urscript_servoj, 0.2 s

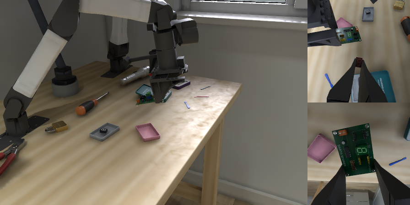R joints 32 38 63 71 94 20, 419 -71 78, 16 1 -99, -20 98 -2, 59. L joints 20 9 116 32 47 100, 356 33 120, 3 -74 -67, -94 21 -26, 12. Camera 733 -842 441, -36 83 -42, 92 39 -2
servoj([0.5613, 0.6560, 1.1081, 1.2378, 1.6435, 0.3573]) # right
rq_move(54) # right
servoj([0.3525, 0.1629, 2.0274, 0.5560, 0.8169, 1.7538]) # left
rq_move(214) # left

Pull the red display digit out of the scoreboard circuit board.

servoj([0.5326, 0.6103, 1.1901, 1.2179, 1.6515, 0.1918]) # right
rq_move(88) # right
rq_move(226) # left
